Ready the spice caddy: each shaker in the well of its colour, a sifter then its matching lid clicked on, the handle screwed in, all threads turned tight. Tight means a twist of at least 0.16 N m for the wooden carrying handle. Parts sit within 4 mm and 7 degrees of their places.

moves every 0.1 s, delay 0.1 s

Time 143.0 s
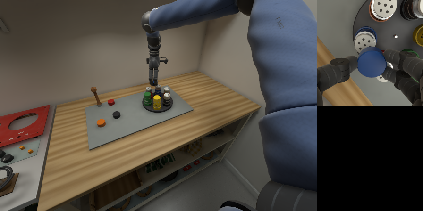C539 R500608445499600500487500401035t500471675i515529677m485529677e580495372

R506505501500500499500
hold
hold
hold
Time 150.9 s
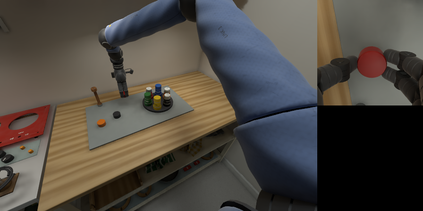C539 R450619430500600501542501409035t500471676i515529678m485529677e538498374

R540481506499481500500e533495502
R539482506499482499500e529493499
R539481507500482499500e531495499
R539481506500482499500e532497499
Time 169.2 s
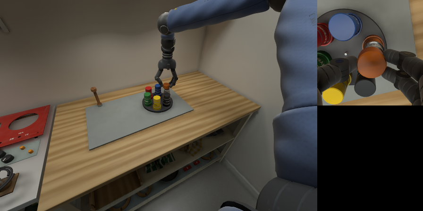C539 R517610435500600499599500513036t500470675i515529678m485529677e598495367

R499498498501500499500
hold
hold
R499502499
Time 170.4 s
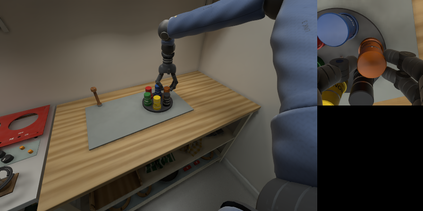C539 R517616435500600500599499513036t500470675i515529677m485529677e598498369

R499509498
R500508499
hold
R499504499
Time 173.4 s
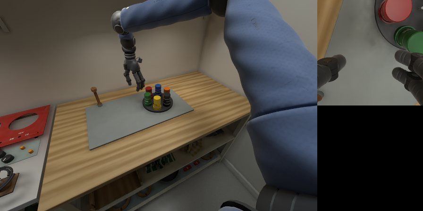C539 R460606426500600500570500429074t500451677i515547678m485547678e554497375

R457499492500519500500e459500497
R458498492501519500500e460505499
R458498492501520500500e462509500
R458499493500520500500e459505495
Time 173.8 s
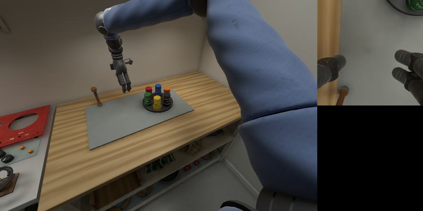C539 R440606423500600500543500410074t500451677i515547678m485547678e538497373

R458499493500519500500e458504493
R458499492501519500500e460508494
R459499492501519500500e462514496
R463500493500517501500e464510494
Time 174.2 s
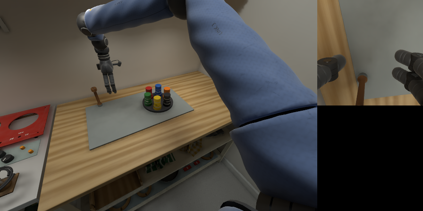C539 R425606421500600500520500402074t500451677i515547678m485547678e521499370

R469500495500514500500e466504490
R476498495501509500500e472501490
R481498495501505500500e480504494
R491498497e489505498
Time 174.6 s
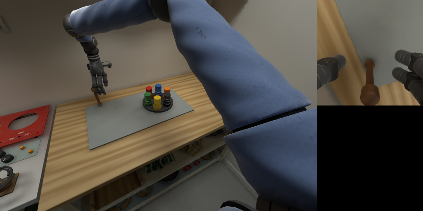C539 R414606419500600500506500400074t500451677i515547678m485547678e510499367

Re495504500
R500499499
hold
R497499498t500504500i500496501m500496501
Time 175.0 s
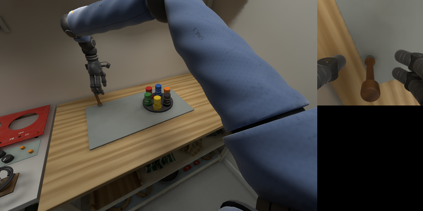C539 R414606419500600500505500400074t500451677i515547678m485547678e509499366

R488500498t500512500i500488501m500488501
R478501498i500488500m500488500
R472501497500500500500t500512500i500488500m500488500
R473500497t500513500i500487500m500487500
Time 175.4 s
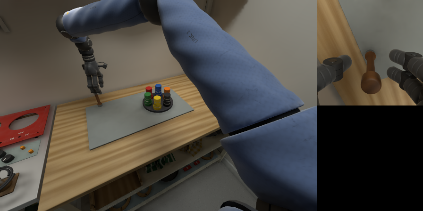C539 R406606419500600500505500400051t500462677i515536678m485536678e501502364

R480500497t500513500i500488500m500488500
R488500498t500513500i500487500m500487500
Rt500504499i500497499m500497499
Rt500511496i500491497m500491497
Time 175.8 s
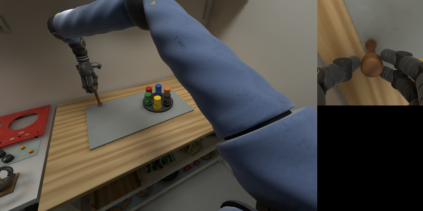C539 R401607419500600500505500400026t500475677i515524678m485524678e495504362

Rt500519492i500486495m500485495
Rt500525489i500481493m500480493
Rt500523490
hold
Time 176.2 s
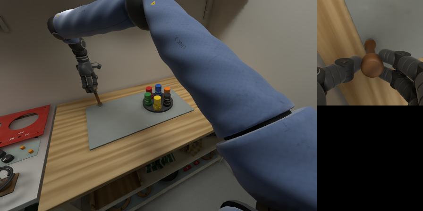C539 R401607419500600500505500400022t500478676i515522677m485523678e496504362

hold
hold
Ri500482494
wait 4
R504492496502500501500
R509486493505500502500
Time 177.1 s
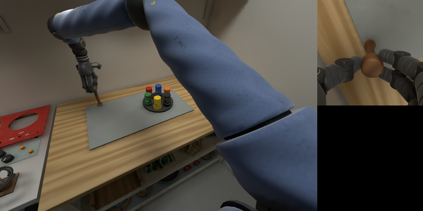C539 R401606418500600501505501400022t500478676i515522677m485522678e498503362

R518485488509498505500
R524489483512495506500
R528491481515494507500e562478511
R530493480515493507500e559479507
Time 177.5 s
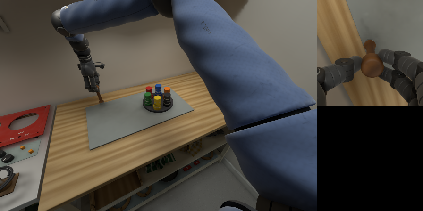C539 R410602413492598518510519402022t500478676i515522677m485522678e520493367

R535490485511490504500
R542486493508486500500
R548483499505483497500
R552481502503482495500e550483496
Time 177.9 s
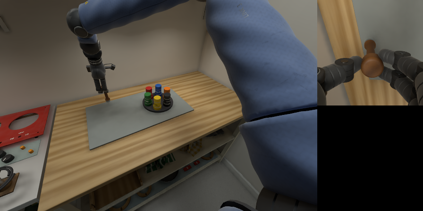C539 R426597410485595529527532409022t500478676i515522677m485522678e542485367

R554480503502482494500e550482493
R553480503502482494500e549484491
R552480503502482494500e548486490
R553480503502482494500e548487488
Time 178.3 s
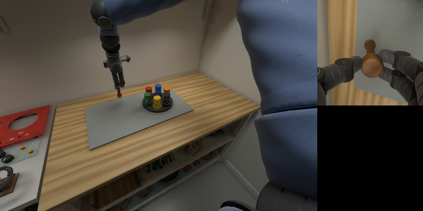C539 R452589412485595528555532423022t500478676i515522677m485522678e563477363

R552480503502483494500e547489487
R552480503502483494500e547491485
R552479503503482494500e547491483
R552480502503482494500e546492482
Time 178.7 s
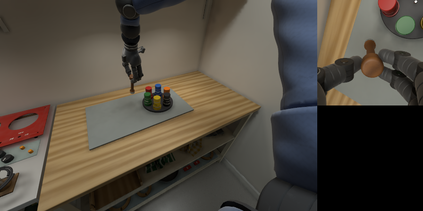C539 R471582414485595528573530438022t500478676i515522677m485522678e584472357

R552480502503482494500e547497484
R552481503502483494500e551510490
R552483503502483494500e550514490
R551491504503483494500e545511488
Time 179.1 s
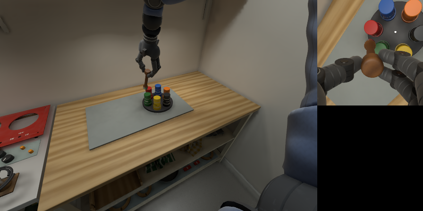C539 R493575416485595528588526461022t500478676i515522677m485522678e605473351

R539511502503483494500e536520498
R526531501502483494500e526533512
R511542504499484493500e506530519
R500538508496486493500e487517519
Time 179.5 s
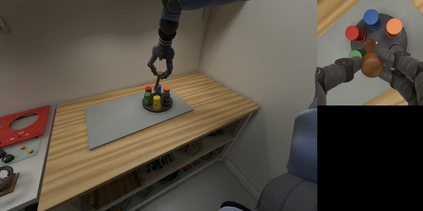C539 R505587418486596525598517486022t500478676i515522677m485522678e615483353

R491528511491489492500
R489517515488493491500
R490512516488495492500
R492511514489496493500
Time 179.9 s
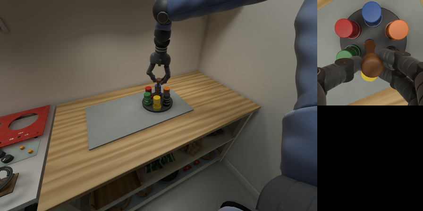C539 R502596424496600508600505495022t500478676i515522677m485522678e599484361

R494508510491498495500
R495505507494500496500
hold
hold
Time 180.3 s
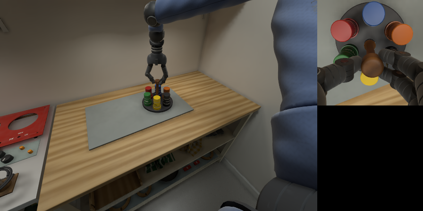C539 R501598426500600500600500496022t500478676i515522677m485522678e588485364

hold
hold
R498499499
hold
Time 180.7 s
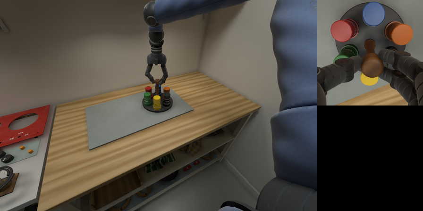C539 R500598426500600501600500496022t500478676i515522677m485522678e588485365

hold
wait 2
R501500499500499500500
R503501500
R502503499
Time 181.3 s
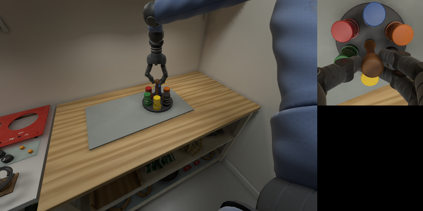C539 R501598427500600501600500496022t500478676i515522677m485522678e588485365

R500503499
R499503498
R499503499
R499503498
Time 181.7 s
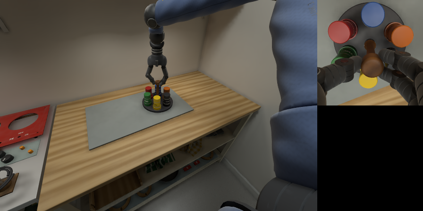C539 R501600427500600500600500497022t500478676i515522677m485522678e589486365

R500503499
R500502499
hold
hold
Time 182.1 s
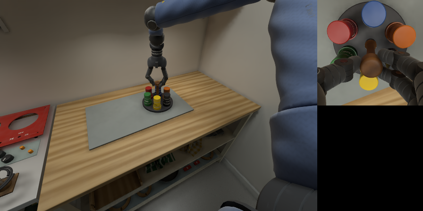C539 R501602427500600501600500497021t500477676i515520677m485521677e589487366

R499499499500504501500
R498499498500511500500
R498499499500526500500e499508505
R498499499499542500500
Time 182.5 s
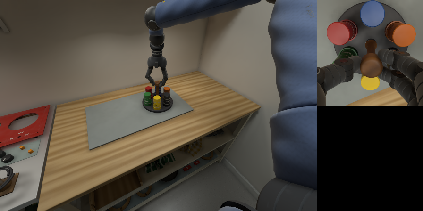C539 R501602427500600500599500486021t500477676i515520677m485521677e589488367

R499499499500550500500
R499499500500551500500e505515507
R499499500500551500500
R500499500500552500500
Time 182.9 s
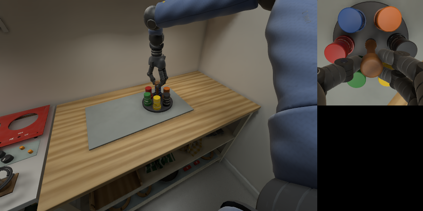C539 R501602427500600500566500425021t500477676i515521677m485522677e591493369

R500499500500551500500e505515506
R500499500500552500500
R500499499500552500500
R500499499500552500500e504513505
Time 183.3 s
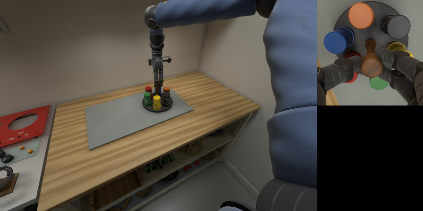C539 R501602427500600500499500400021t500477676i515521677m485522677e593499371

R500499499500552500500
R500499499500551500500
R500499499500550500500e503512505
R500499499500548499500
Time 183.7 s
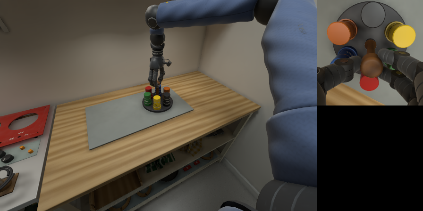C539 R502602427499600500431499427021t500477676i515521677m485522677e595503373

R500499499500546499500e498497499
R500499499500547500500e499495498
R500499498501550500500
R500499498500549500500e502509504
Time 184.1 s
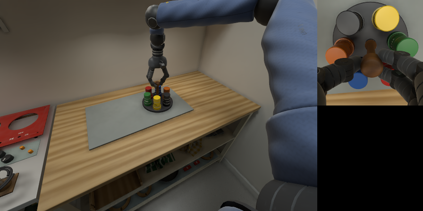C539 R502602427500600500401500487021t500477676i515521677m485522677e595503372

R500499499500547500500e498498500
R499499498500547499500e496495499
R499499498500549499500
R499499499500550500500e501510504
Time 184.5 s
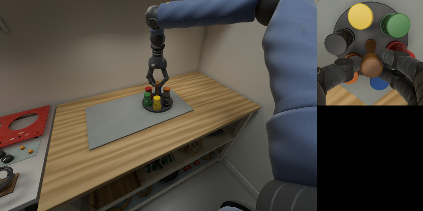C539 R502602426500600500420500560021t500477676i515521677m485522677e595503372

R499499498500548500500e500504502
R499499498500547500500e496495499
R499499498500547500500
R499499498500547500500e499506503
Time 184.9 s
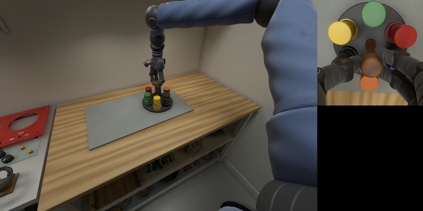C539 R501602426500600500469499595021t500477676i515521677m485522677e595503372

R499499499499532500500
hold
R500499498500502500500
hold
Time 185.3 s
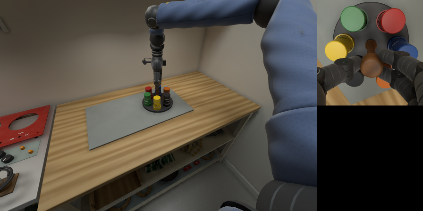C539 R501603426499600500505500600021t500477676i515521677m485522677e595504372

hold
R499498499500500500500
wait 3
R500499498500499500500t500521492i500484494m500483494e498498500
R500499498499498500500t500510497i500493498m500492498e496495499
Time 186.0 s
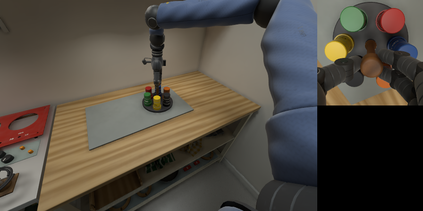C539 R501603426499600501505499600022t500477676i515521677m485522677e595503372

R500499498499497499500t500499500i500501500m500501500e497496499
Rt500498500i500502500m500502500
R500500498500497500500t500497500i500503500m500503500
R500500499500492500500t500497500i500503500m500503500
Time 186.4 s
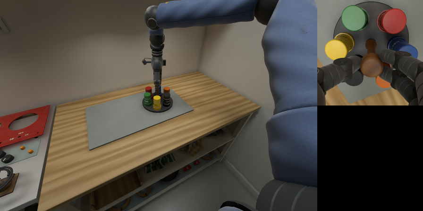C539 R501603426500600500500500600028t500474676i515524678m485525678e595501372

R500499499500477500500t500494500i500506500m500506500
R500498498500461500500i500507500e497493498
R500498498500453500500i500505500
R500497499500451500500i500502500e496491497
